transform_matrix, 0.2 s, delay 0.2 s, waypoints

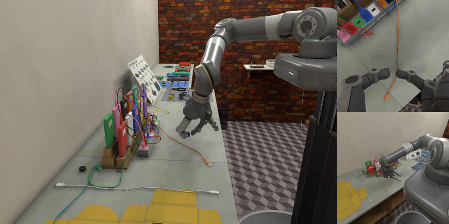R 490 -27 877, 18 -25 -95, -78 -62 1, 12, tips 0 -19 158, 30 125 157, 0 17 160, -30 125 157. Base. Camera 583 951 1338, 0 -94 -34, -100 1 -1
matrix: 0.595 -0.782 0.184 0.490 -0.741 -0.623 -0.249 -0.027 0.310 0.012 -0.951 0.877; gripper: 0.012; thumb: 0.000 -0.019 0.158; index: 0.030 0.125 0.157; middle: 0.000 0.017 0.160; ring: -0.030 0.125 0.157
base: 0.000 0.000 0.000

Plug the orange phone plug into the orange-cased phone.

matrix: 0.407 -0.912 -0.045 0.440 -0.913 -0.404 -0.060 0.052 0.037 0.066 -0.997 0.867; index: 0.030 0.125 0.156
base: 0.000 0.000 0.001
